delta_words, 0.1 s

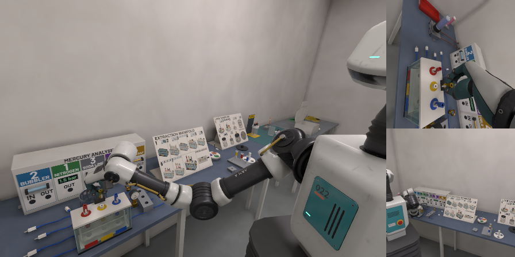R -320 476 562, -4 96 29, -100 -3 -5, 5, tips 14 37 124, 24 57 125, 6 58 125, -10 43 56, -22 42 51. Base. Camera 685, 2 33 95, 100 -7 0

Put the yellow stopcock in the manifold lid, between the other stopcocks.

R down 18 near 1 tipaway 0 close 5t501512497i499495498m500493497r500500500l501499500 B500500500
